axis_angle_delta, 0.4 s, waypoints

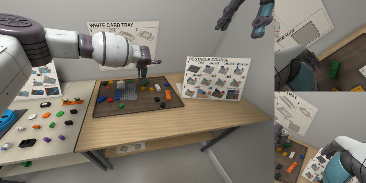R 600 -296 467, 0 0 -100, 100 0 0, 119, tips 21 -14 152, 30 130 154, 6 130 155. L 869 -17 95, -1 0 -100, -99 -17 1, 83, tips 22 -6 153, 30 -110 155, 5 -110 154. Base. Head 2 41. Camera 245 3 505, 75 2 -66, 3 -100 0

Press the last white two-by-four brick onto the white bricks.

right position: 0.0 -0.1 0.0; rotation: 0.89 -0.44 0.11 0.1; thumb: 0.0 0.0 0.0
left position: -0.8 -12.0 -1.7; rotation: 0.00 -0.16 0.99 1.9; gripper: 8.4; thumb: 0.0 0.0 0.0; index: 0.0 0.0 0.0; middle: 0.0 0.0 0.0
base: 0.0 0.0 0.0
